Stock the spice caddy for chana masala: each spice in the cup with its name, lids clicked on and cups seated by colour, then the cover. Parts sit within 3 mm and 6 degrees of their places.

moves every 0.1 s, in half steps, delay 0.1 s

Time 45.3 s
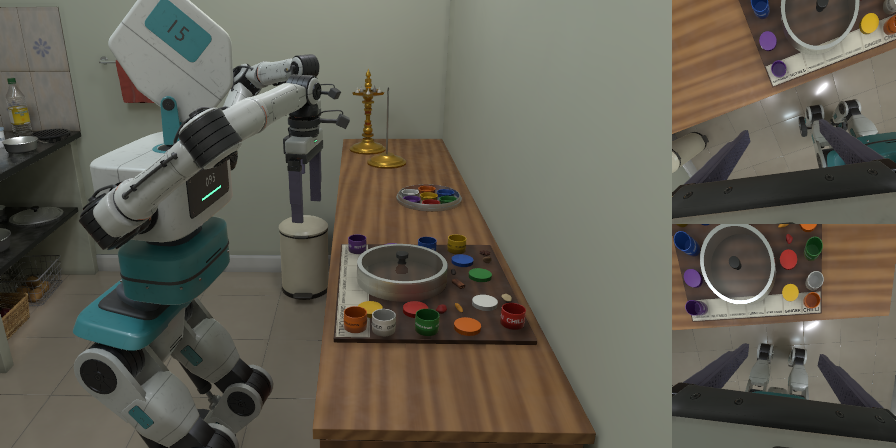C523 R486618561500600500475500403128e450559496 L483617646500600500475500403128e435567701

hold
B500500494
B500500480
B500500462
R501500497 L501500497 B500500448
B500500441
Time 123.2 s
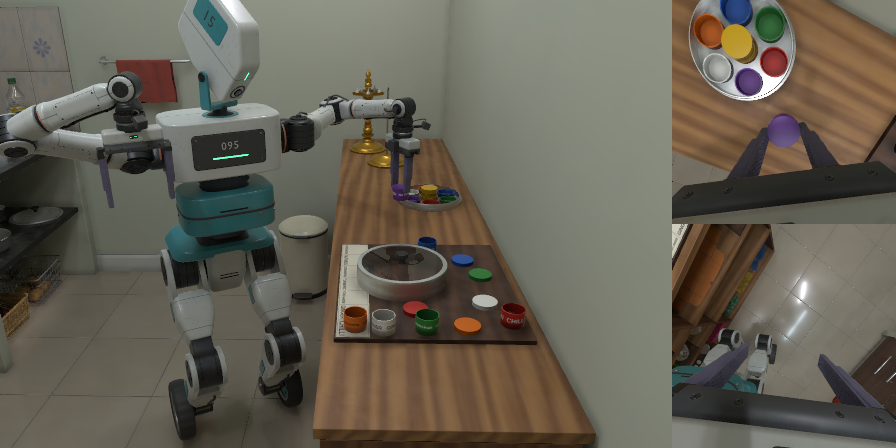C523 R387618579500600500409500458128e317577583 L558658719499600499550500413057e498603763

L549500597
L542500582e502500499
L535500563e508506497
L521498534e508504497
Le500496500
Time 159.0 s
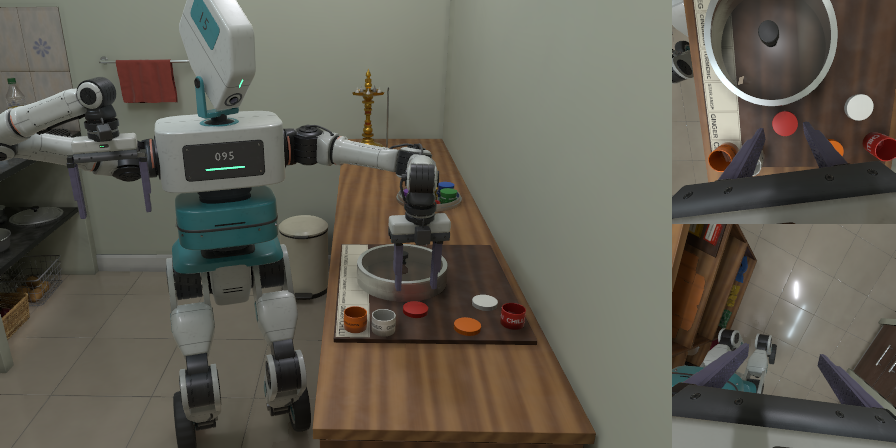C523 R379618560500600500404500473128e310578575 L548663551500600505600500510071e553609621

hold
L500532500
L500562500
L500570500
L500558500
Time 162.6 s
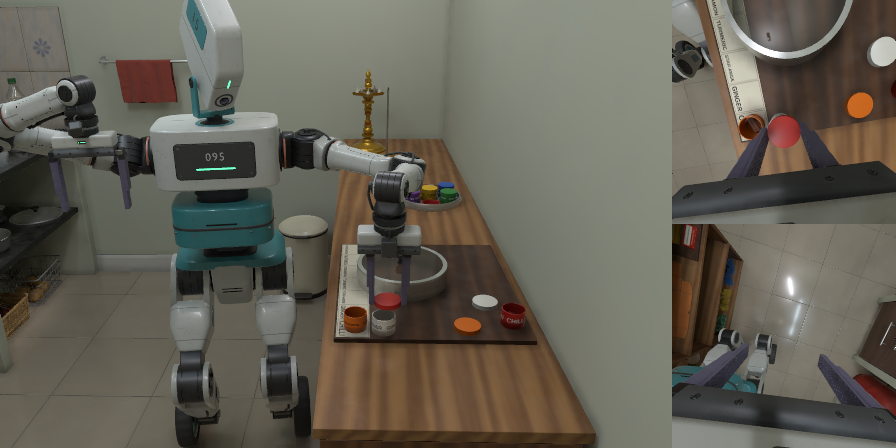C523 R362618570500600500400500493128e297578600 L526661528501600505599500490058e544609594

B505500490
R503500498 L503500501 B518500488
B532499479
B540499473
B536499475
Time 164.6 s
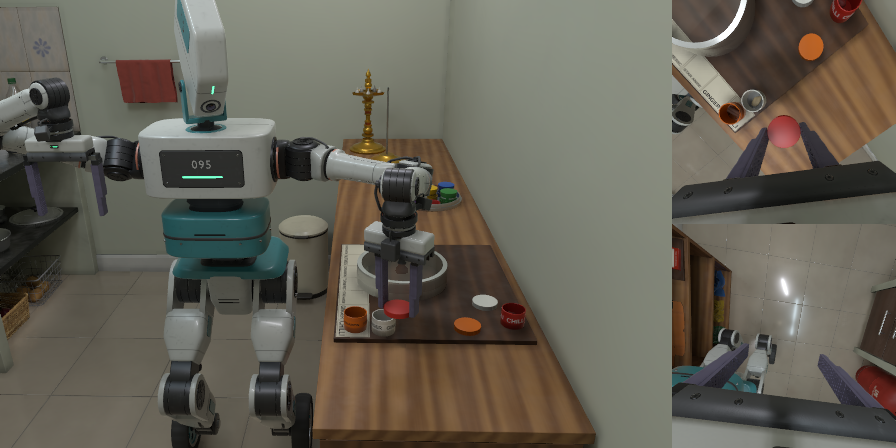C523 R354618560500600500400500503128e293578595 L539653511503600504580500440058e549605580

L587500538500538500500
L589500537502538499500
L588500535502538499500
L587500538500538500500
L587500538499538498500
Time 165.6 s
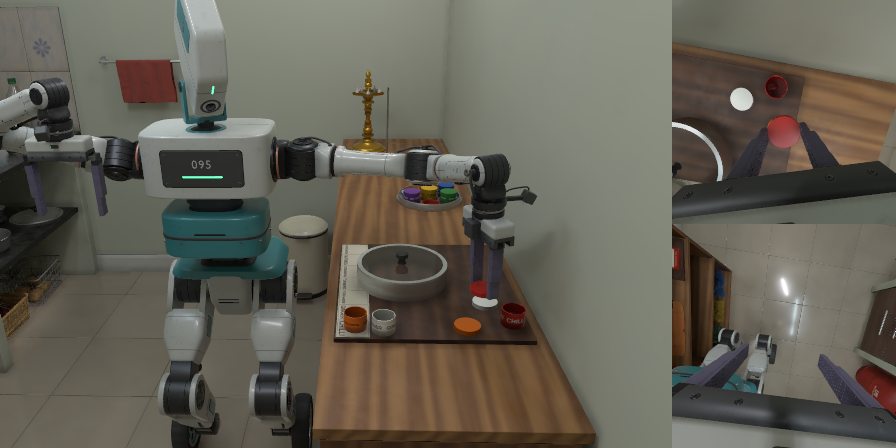C523 R354618560500600500400500503128e293578595 L584653530504600502525500403058e556604597

L577500532499534498500
L564500526502528499500
L536500516502516499500
hold
L499498498499502498500
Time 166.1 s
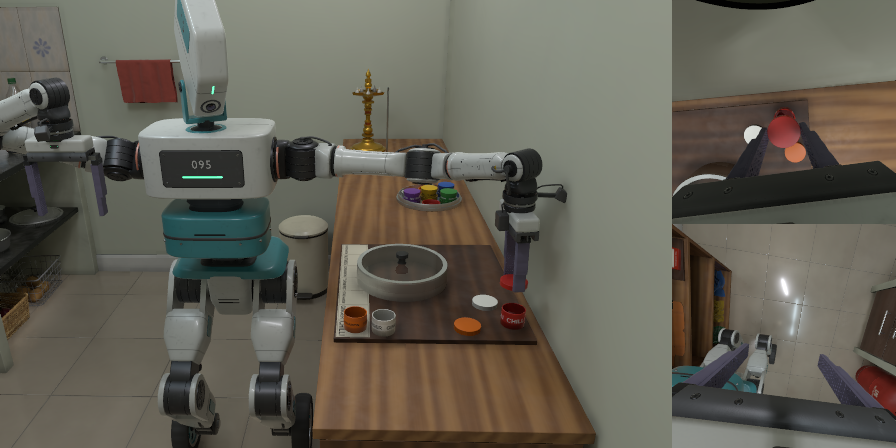C523 R354618560500600500400500503128e293578595 L600653537505600500502500400058e556603597

hold
L500500500
L502506499
L506528499
L510554496
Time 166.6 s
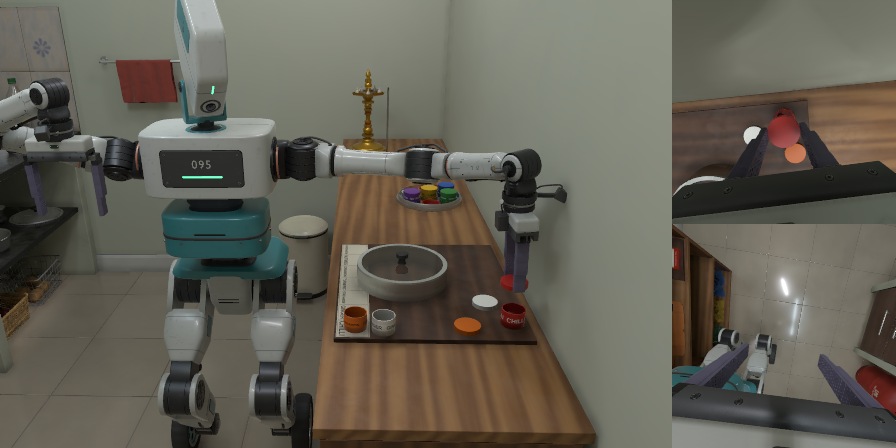C523 R354618560500600500400500503128e293578595 L600655536505600500501500400058e556604597

L510568496
L503566498
L500548500
L501532502
L501526502
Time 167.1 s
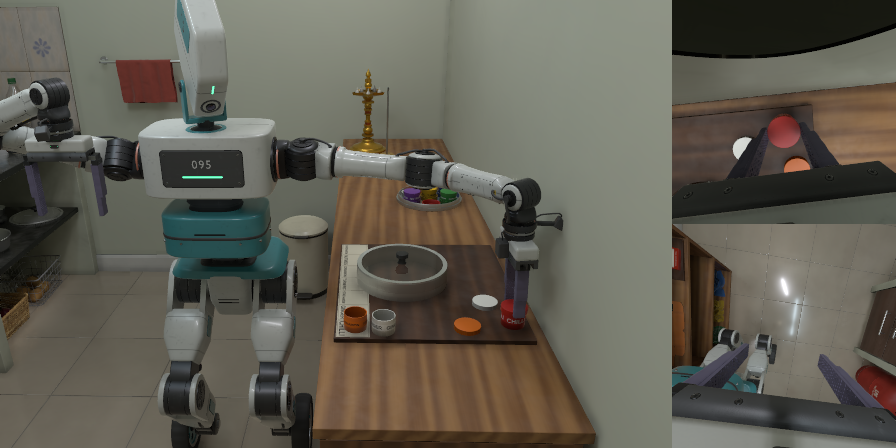C523 R354618560500600500400500503128e293578595 L601669536505600500501500400058e556606598

L500526500
L502526499
hold
hold
L500514500
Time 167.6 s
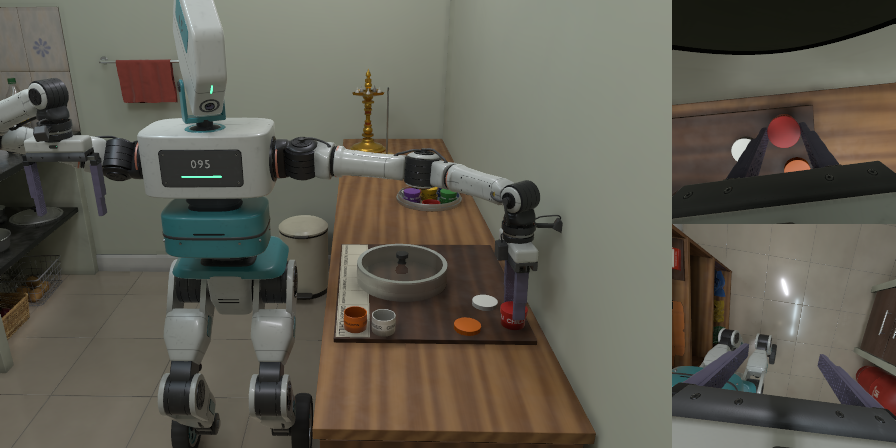C523 R353618560500600500400500503128e293578595 L601670536505600499501499400058e556607598

L498498501503498501500
L494476501501488502500
L485450502500476500500
L471438506500468500500
L459444507500464500500
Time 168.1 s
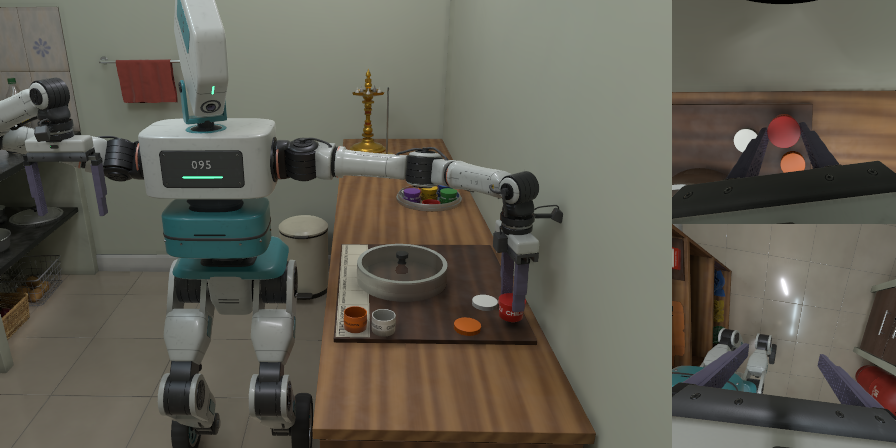C523 R354618560500600500400500503128e293578595 L598661537505600501517500401058e557605600

L449456508500464500500
L440466509501464502500
L434478511501462502500
L431488510499462503500
L430494513499464503500
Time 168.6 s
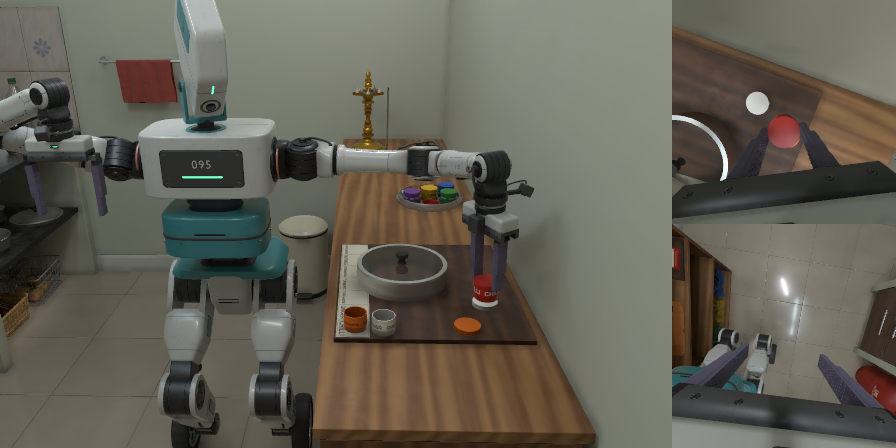C523 R354618560500600500400500503128e293578595 L582653539505600502550500413058e558604608

L429496511501464502500
L429500511501462502500
L429502511501462502500
L434500511501466502500
L443500510500470500500
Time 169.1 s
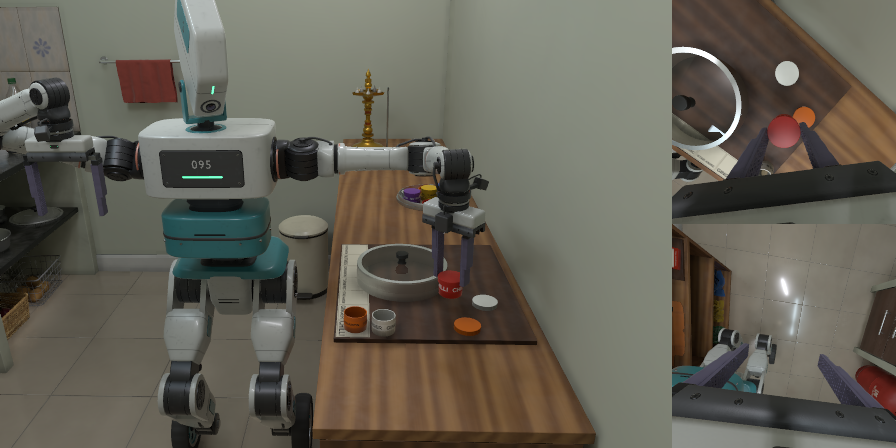C523 R354618560500600500400500503128e293578595 L563652542504600504575500434058e559603613

L466500507498480501500
L489500502
hold
hold
hold
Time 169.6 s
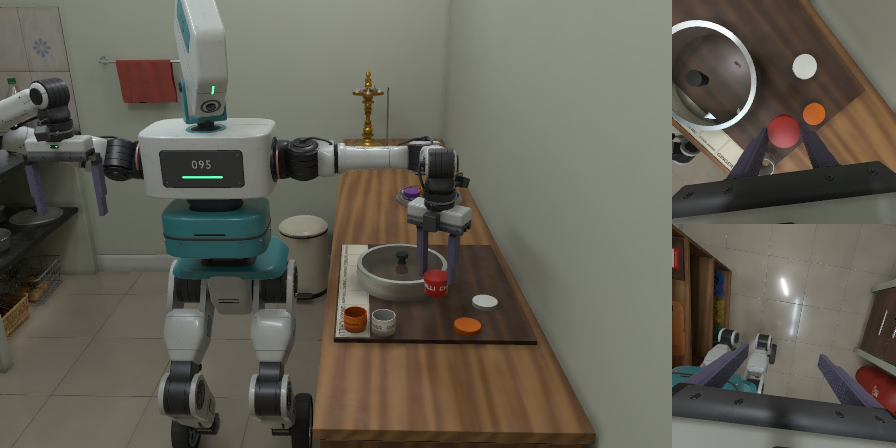C523 R354618560500600500400500503128e293578595 L558653543503600504581500441058e559603614

hold
B499500505
B498500518
L501500502 B497500535
R502500499 B496500550
L501500502 B496500559
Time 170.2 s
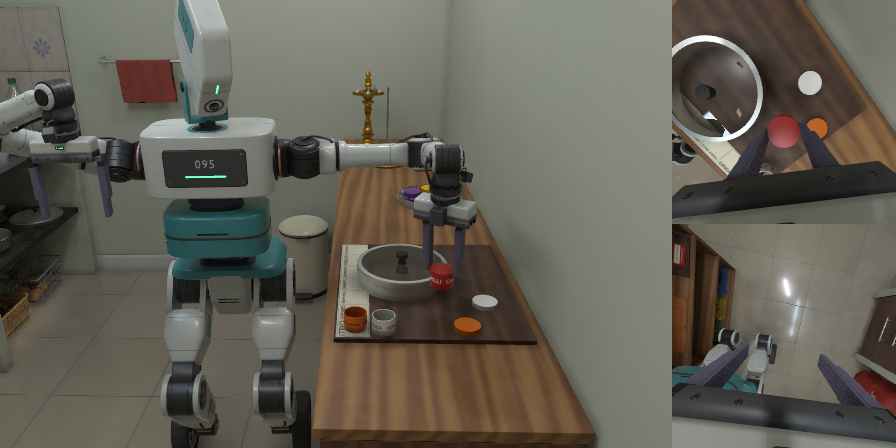C523 R361618555500600500400500494128e297578584 L566653558503600504586500449058e560603628

L501500502 B495500561
B495499557
B496499546
B498500529
L499500498 B500500513
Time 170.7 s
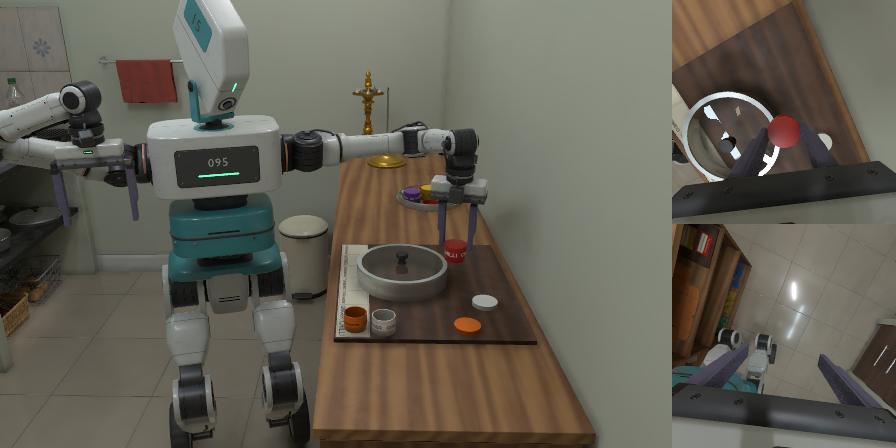C523 R377618547500600500403500475128e309578564 L578653589502600504594500466058e558602657

R500500500 L499500498503500501500 B503500514
B506500529
B508501543
B508501546
B506500536
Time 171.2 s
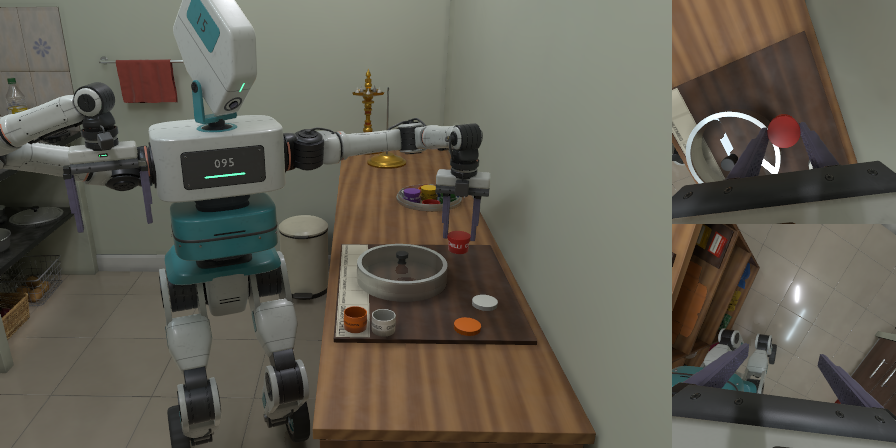C523 R388618540500600500407500464128e319578548 L583653604501600505597500477058e556603669

B503500518
L499498498
R498500501 L499500498
hold
hold
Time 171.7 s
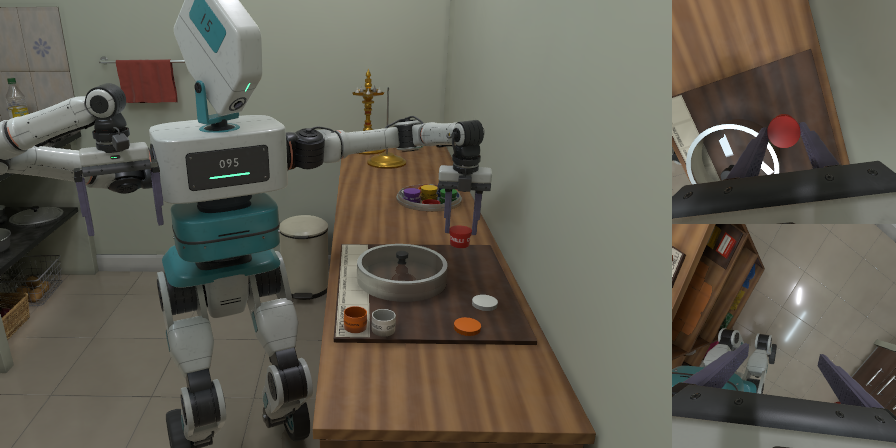C523 R391618538500600500408500462128e321578545 L584653608501600505598500480058e555603672

hold
L500500504
L499500529
L499500559500498500500
L500500587500496500500
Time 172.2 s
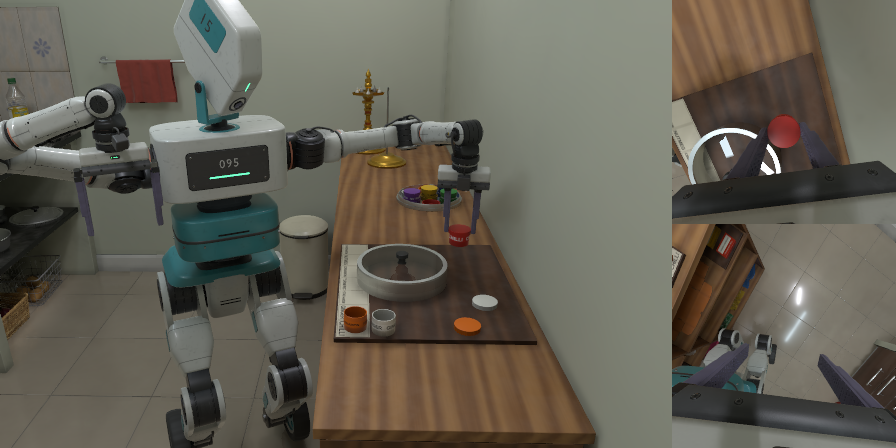C523 R391618538500600500408500461128e321578545 L584653614501600505598500481058e553601678

L499500604500496500500
L499498612500494500500
L500498613e441490575
L500500613501496502500
L499500612501496502500
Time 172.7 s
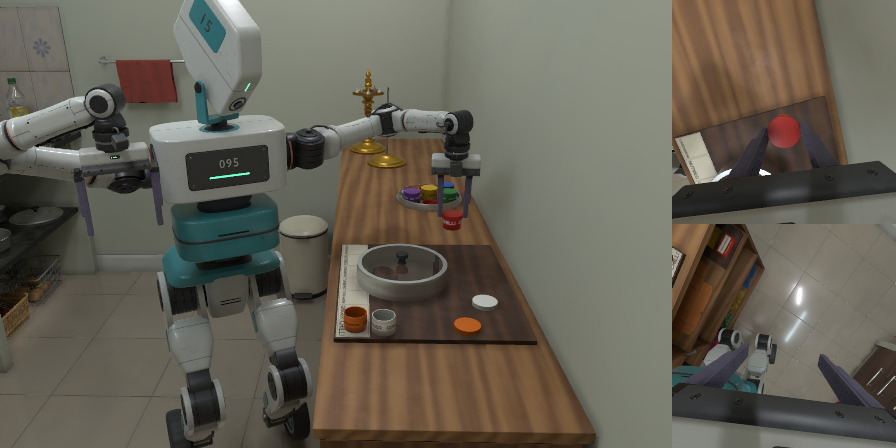C523 R391618538500600500408500462128e321578545 L584653641501600505599500484058e541597695

L499498612500494500500
L499500612e438498548
L502500612500496500500e441504542
L502500612503494501500e449502532
L500500613503494501500
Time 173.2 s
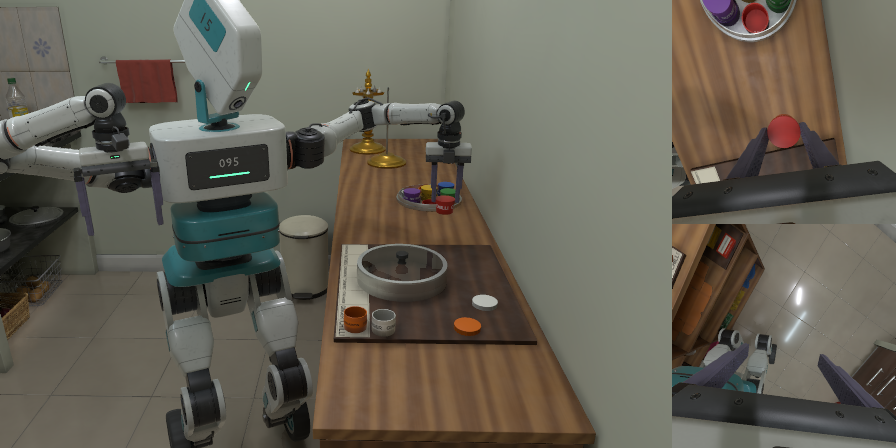C523 R391618538500600500408500461128e321578545 L584653674500600504599500489058e521596711

L499498612
L499500612502496499500
L499500612502494499500e465500515
L500500613e476502510
L502500612500496500500e481504507
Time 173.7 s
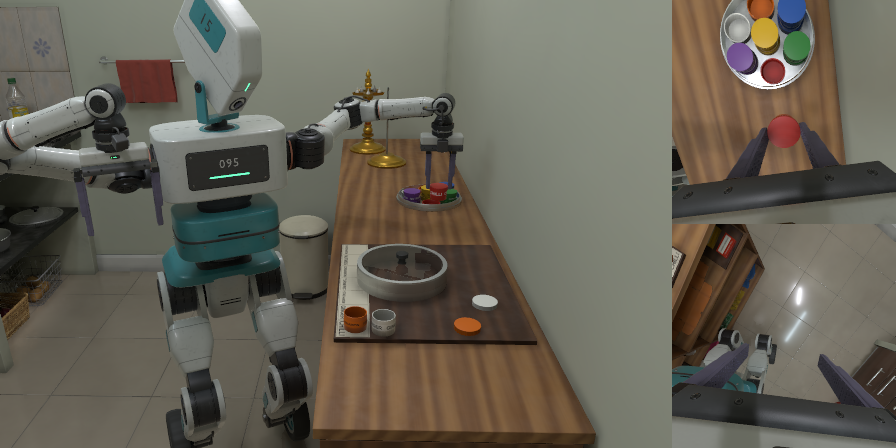C523 R391618538500600500408500461128e321578545 L584653705500600504600500493058e511596716

L501502610502494499500e489502505
L500508606e497502502
L501522584502496499500
L500532557
L501524528503498501500
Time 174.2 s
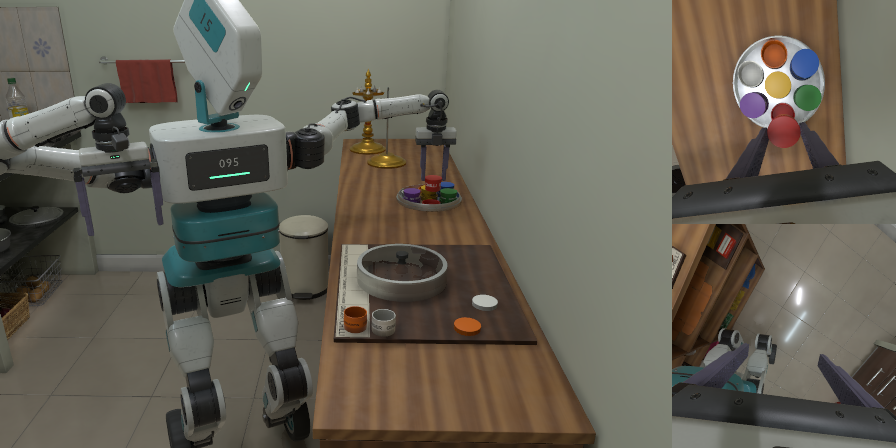C523 R391618538500600500408500461128e321578545 L584656729500600504600500497058e510597717

hold
hold
hold
hold
hold
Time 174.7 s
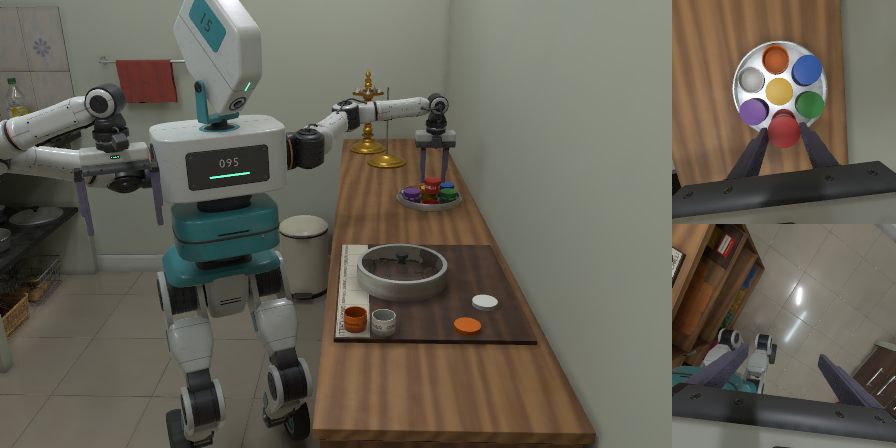C523 R391618538500600500408500461128e321578545 L584658731500600505600500498058e510598717

hold
L501500497
hold
hold
hold
L499512498
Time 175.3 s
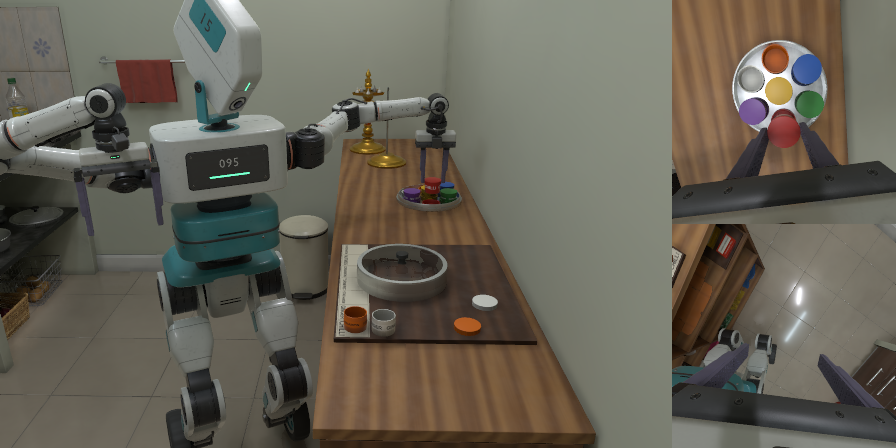C523 R391618538500600500408500461128e321578545 L584658730500600505600500498058e510598717

L497528499
L497546499
L500556500
L500548500
L500532500e498520501
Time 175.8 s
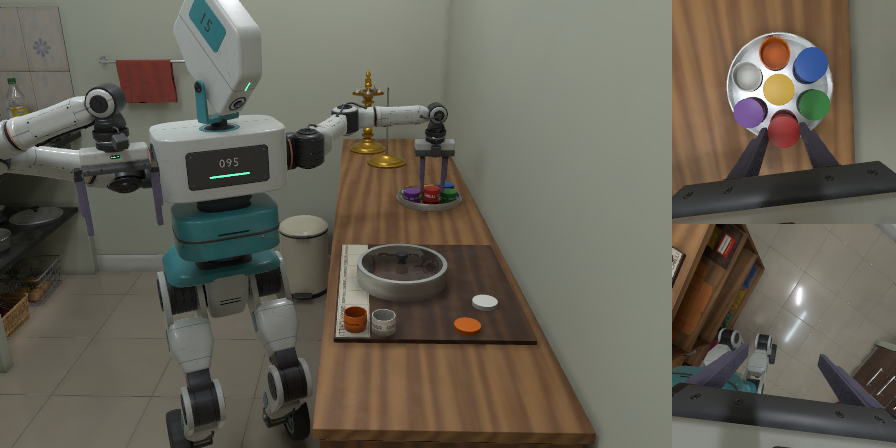C523 R391618538500600500408500461128e321578545 L584668730500600505600500498058e510602717

L500514500
hold
hold
hold
L500500500500500500510
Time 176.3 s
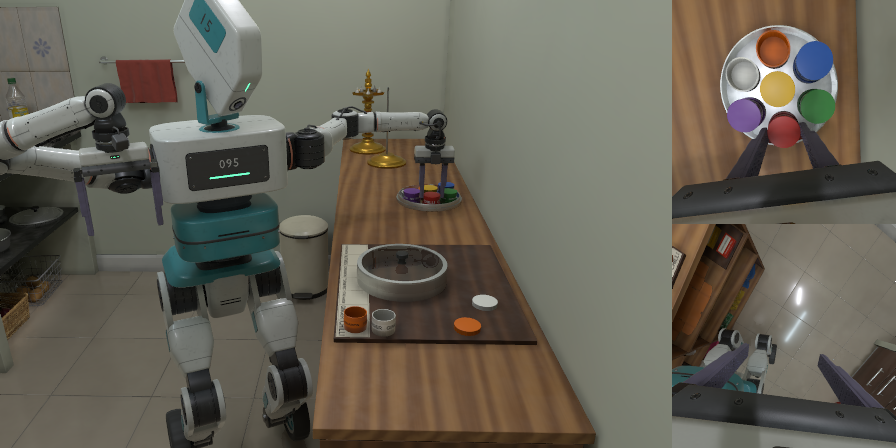C523 R391618538500600500408500461128e321578545 L584671730500600505600500498058e509604717

L500500500500500500507
hold
hold
hold
hold
hold
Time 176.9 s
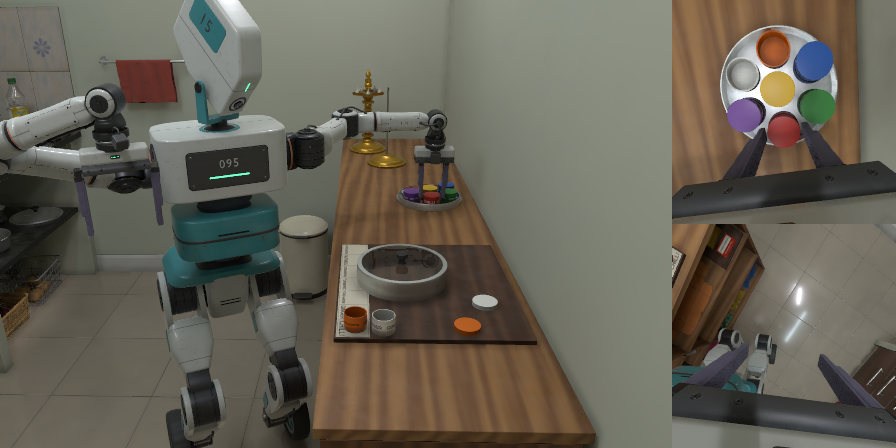C523 R391618538500600500408500461128e322578545 L584671730500600505600500498065e509604717

hold
L501488497
L499474491500500500506
L501466471
L502468450
L503476422e502494499
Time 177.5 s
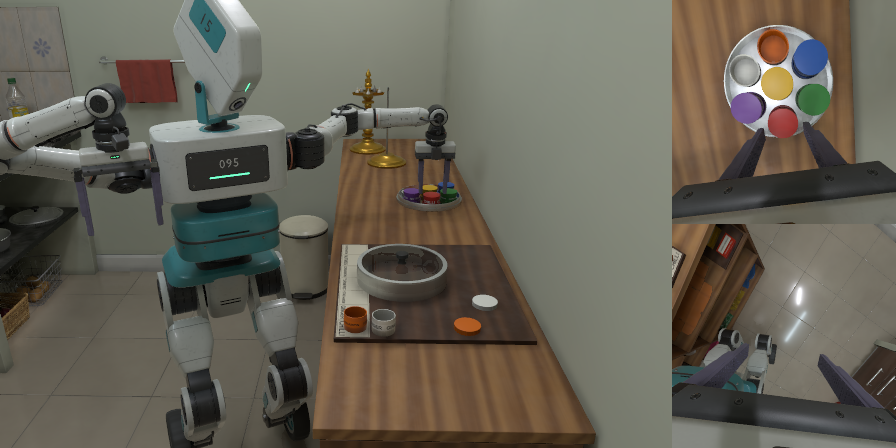C523 R391618538500600500408500461128e322578545 L584665724500600505600500498071e509601717

L503486406498500501500e508500497
L505494395e511502495
L506500388497500499500e519504493
L505502386
L506500388
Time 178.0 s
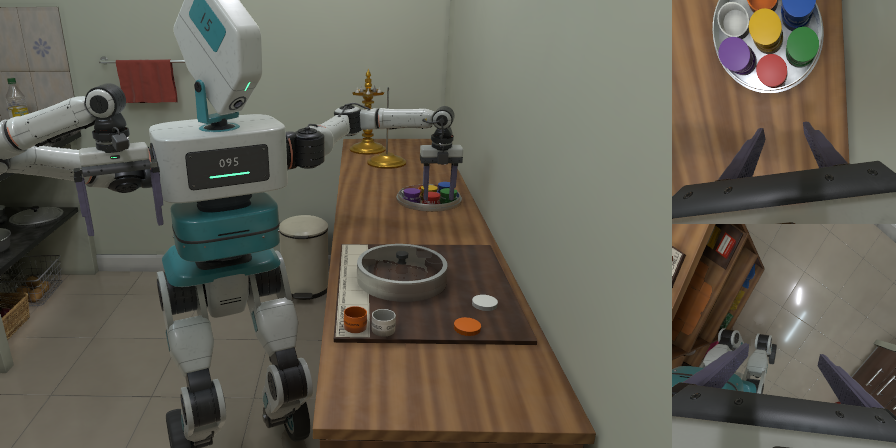C523 R391618538500600500408500461128e321578545 L585663699501600505600500498071e512601716

L506500388e546502479
L505500386e545502477
L506500388496500500500e549500472
L504500389e556502465
L506500388e557504462
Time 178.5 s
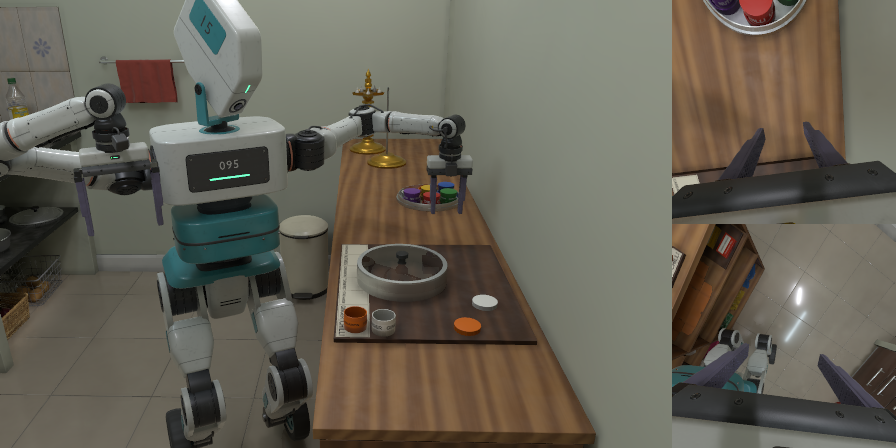C523 R391618538500600500408500461128e322579545 L586663668500600503600500498071e523601710

L506500388e560506456
L506500388e560502449
L506500388e562504440
L504500389
L506500388497500499500
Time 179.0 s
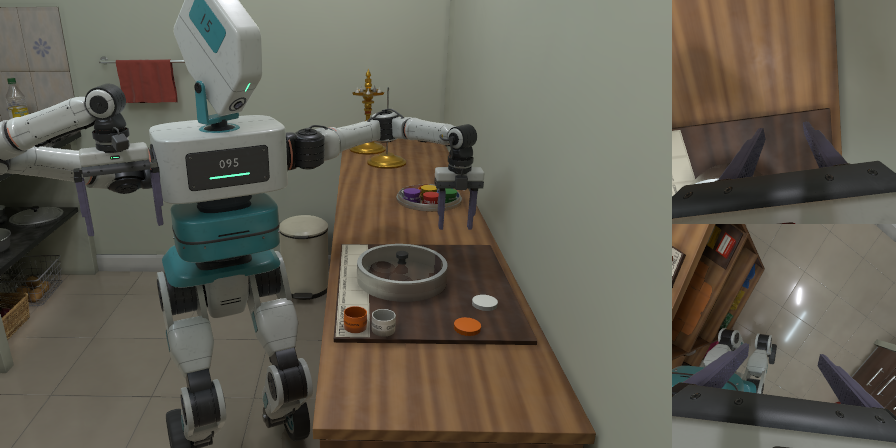C523 R391618538500600500408500461128e321578545 L587663638500600503600500498071e540602697

L506502388
L505500386
L506500388497500499500
L506500388
L504500389
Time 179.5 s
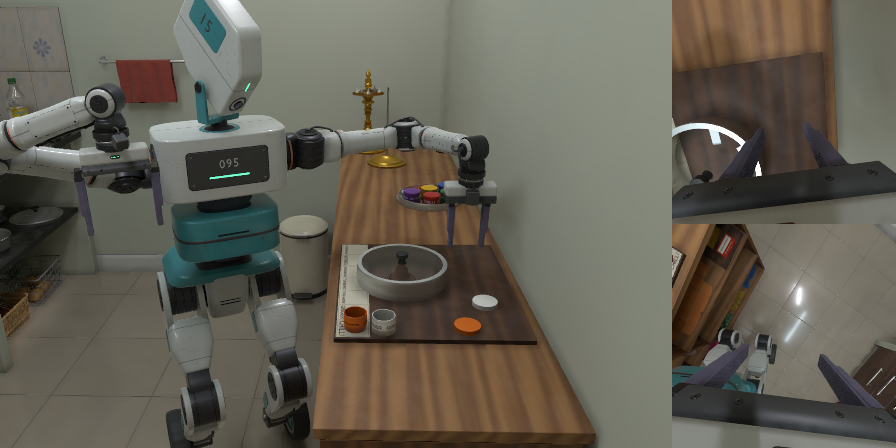C523 R391618538500600500408500461128e322578545 L589663604500600502600500498071e556604670

L506500388
L506500388497500499500e520504400
L506500388e513498400
L506500388
L505500391
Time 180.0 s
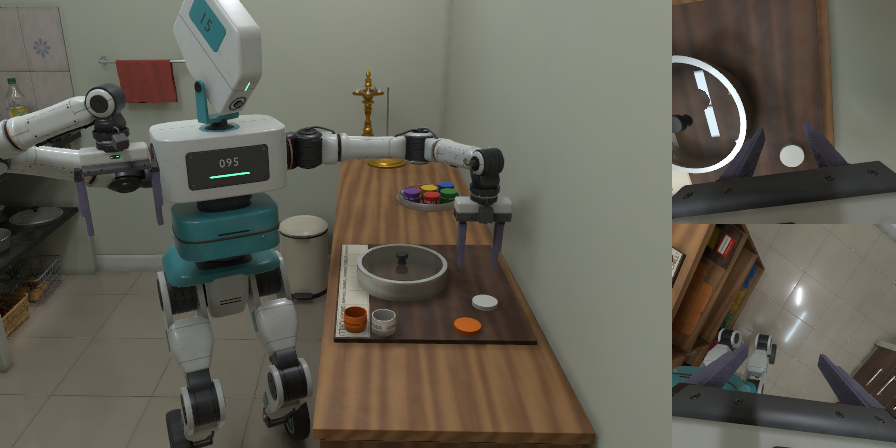C523 R391618538500600500408500461128e321578545 L590663573499600501600501498071e561605641

L504500408
L503500430
L503500460
hold
hold
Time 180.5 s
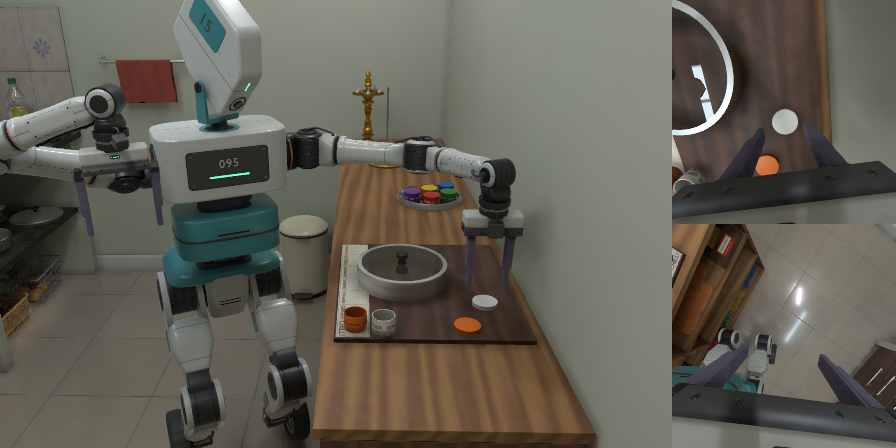C523 R391618538500600500408500461128e321578545 L590663558500600501600500498071e558605624

L501500502497500499500
L500500500
hold
L500504500
L500532500
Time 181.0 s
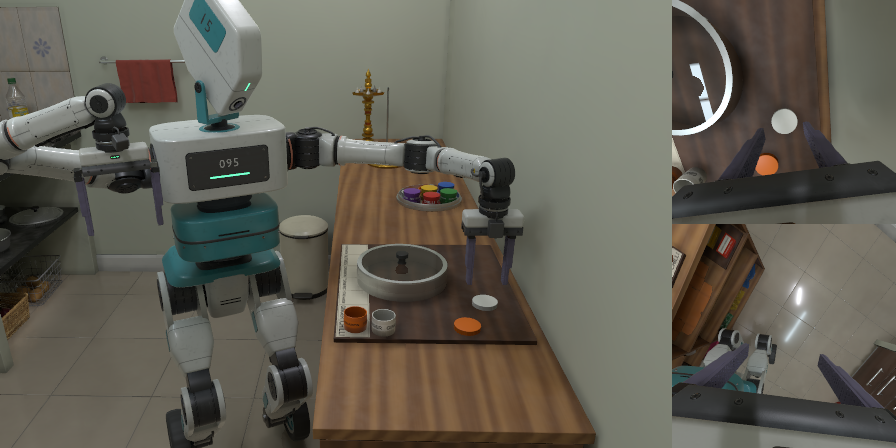C523 R391618538500600500408500461128e321578545 L590664558500600500600500498071e558605625

L501560502
L501568502
L500558500
L500532500
L500510500
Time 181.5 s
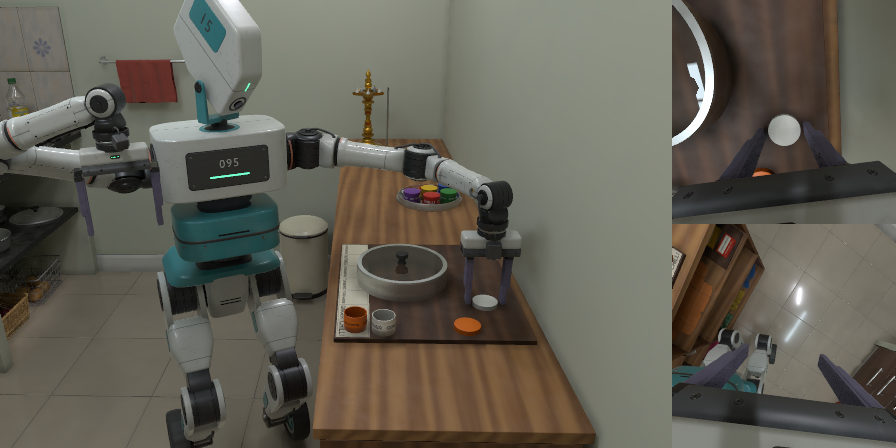C523 R391618538500600500408500461128e321578545 L591678558500600500600500498071e558610626

hold
L500500500500500500481
hold
hold
hold
hold
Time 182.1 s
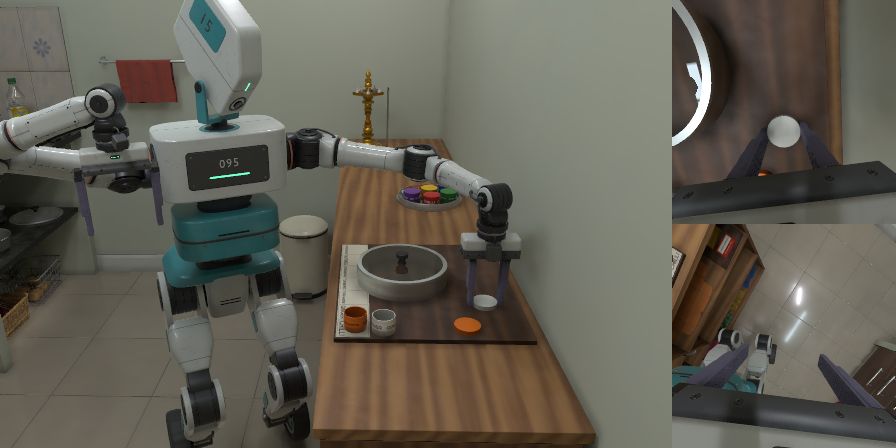C523 R391618538500600500408500461128e321578545 L591678558500600500600500498058e558610626

hold
L499486498500498500490
L494472499500494500500
L485456495500488500500
L472446489502484499500
L447448479502480499500
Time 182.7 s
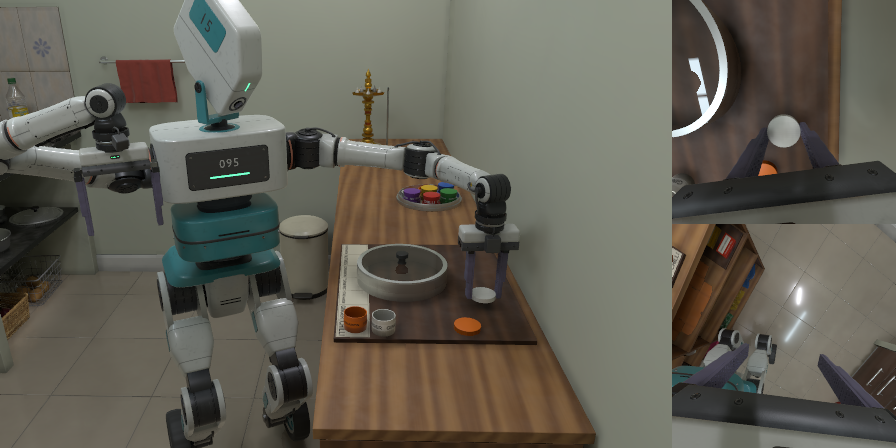C523 R391618538500600500408500461128e321578545 L587669557500600500600500506058e558607626

L423456470500474500500
L408472466500472500500
L400484464501472502500
L396494461499472503500e493498474
L394500462499470503500e492494468
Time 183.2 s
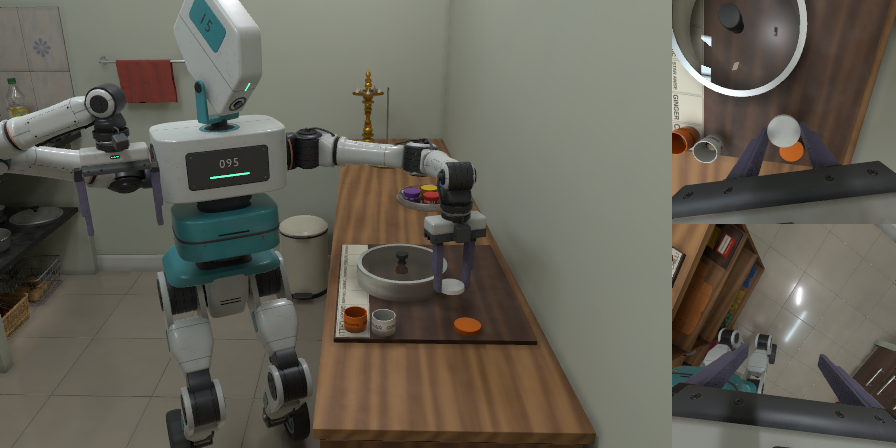C523 R391618538500600500408500461128e321578544 L563662548501600500595499531058e557606622

L396502461501470502500e487500464
L396500461500470500500
L396500461500472500500
L400500464500472500500
L413500467499476503500
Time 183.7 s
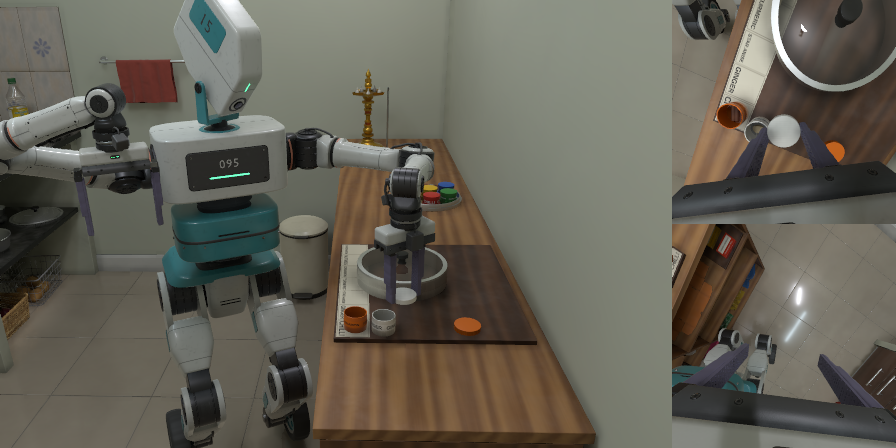C523 R391618538500600500408500461128e322578545 L534662537501600501583499555058e552606609

L433500476499480503500
L464500487
L490500495
hold
L500500500
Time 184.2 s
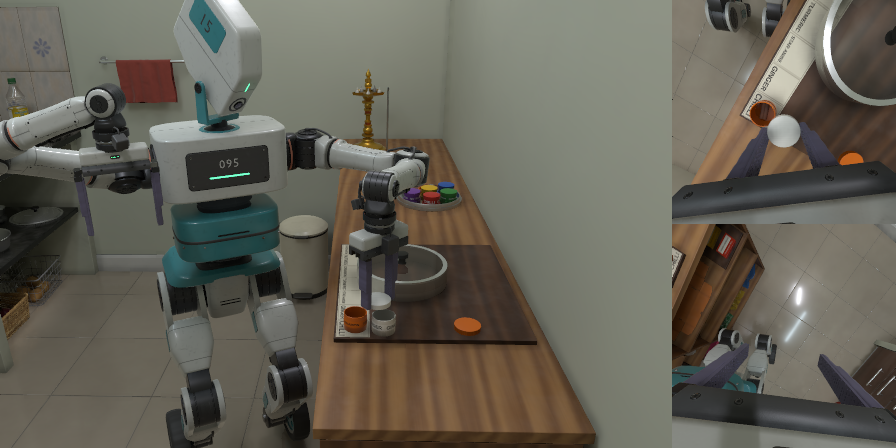C523 R391618538500600500408500461128e322578545 L525662534500600500578500562058e549607604

L502500499
L508504490
L515508483
L515522483
L511534488499500498500
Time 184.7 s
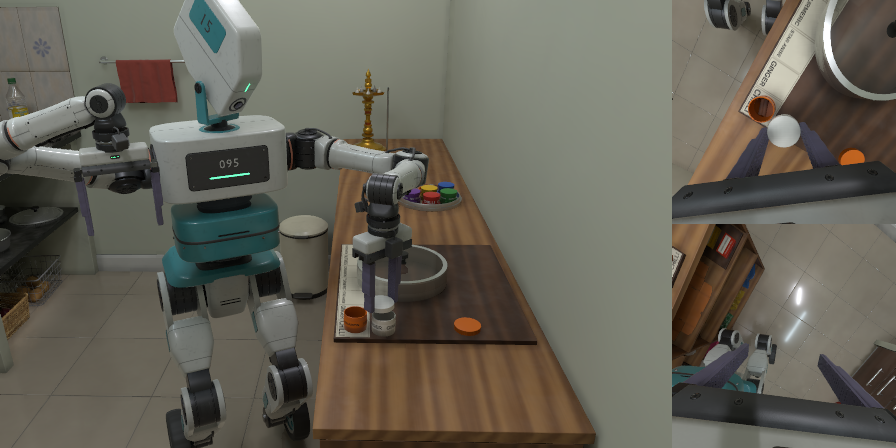C523 R391618538500600500408500461128e322578545 L528664531500600501578500562058e548607602

L506536494
L502528499
L500524500
L500526500
L500526500
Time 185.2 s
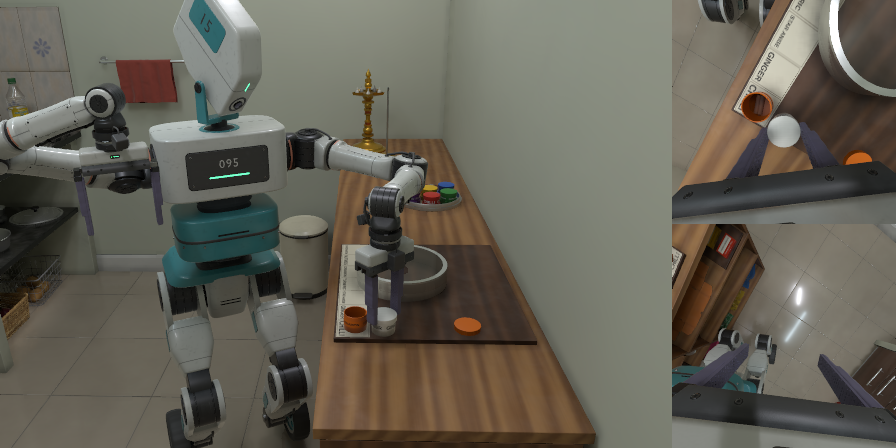C523 R391618538500600500408500461128e322578545 L528670530500600500578500562058e548610603

hold
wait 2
L503498505
L510468513
L529438531
L547424553
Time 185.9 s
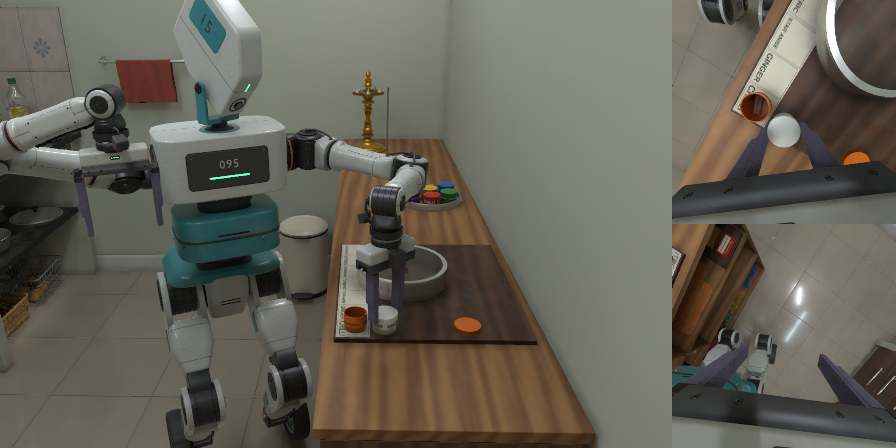C523 R391618538500600500408500462128e322578544 L530666532500600500578500562058e550607606

L561442571
L567464581
L568484587
L568492590
L569500591
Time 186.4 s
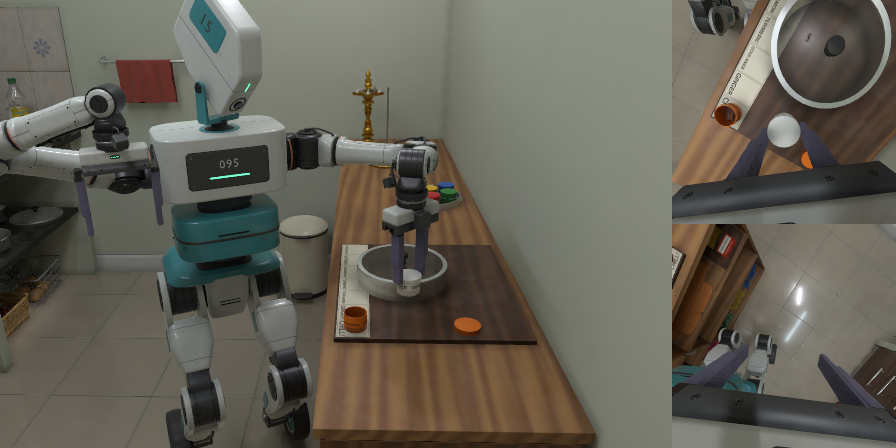C523 R391618538500600500408500461128e322578545 L547654553500600499578500562058e559604628

L567500592
L564500592
L564500592
L561500594
L559500595
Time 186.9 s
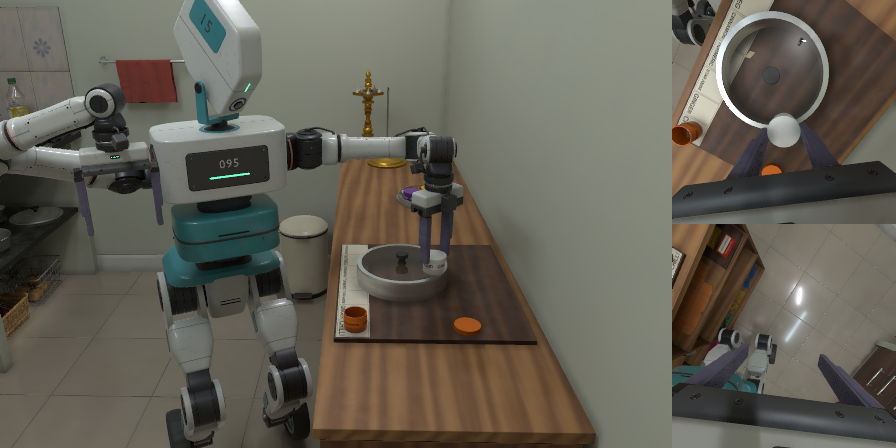C523 R391618538500600500408500461128e322578545 L564654575500600499578500562058e560605649

L557500599
L554500601
L549500601
L545500602
L541500604
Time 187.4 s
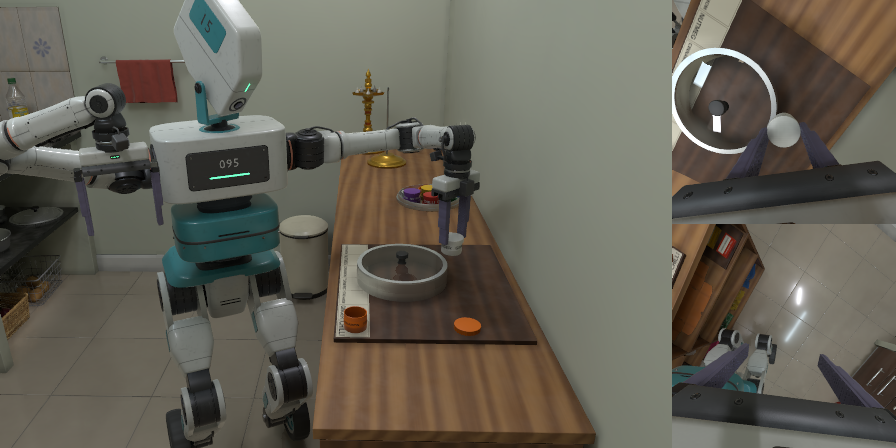C523 R391618538500600500408500461128e322578545 L580654605500600500578500562058e554603676

L538500606e465498569
L533500609e462502564
L528500610e456500563
L522500611e454498559
L517500610e452502556
